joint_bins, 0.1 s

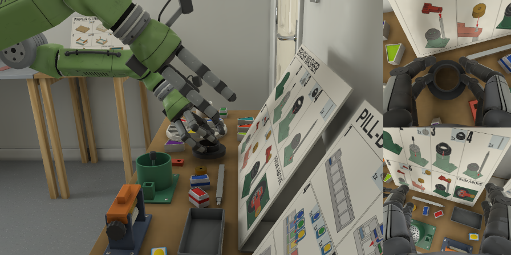R joints -5 -16 71 54 31 -77 99, 662 -109 1036, 68 21 -71, 29 -96 0, 126, tips 18 -74 147, 18 74 147, -18 74 147, -18 -74 147. L joints 0 -9 39 57 31 -52 78, 644 142 852, 68 -22 -70, -31 -95 0, 38, tips 18 27 147, 18 -27 146, -18 -32 148, -18 32 148. Torso joints 789. Base. Camera 711 -725 1197, -12 93 -34, 99 11 -5

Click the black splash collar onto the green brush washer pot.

128 128 128 128 128 128 128 255 128 128 128 128 128 128 128 128 128 128 128 128 124 119 138 137 126 118 139 77 128 128 128 128 128 128 128 129 128 128 127 127 128 128 128 128
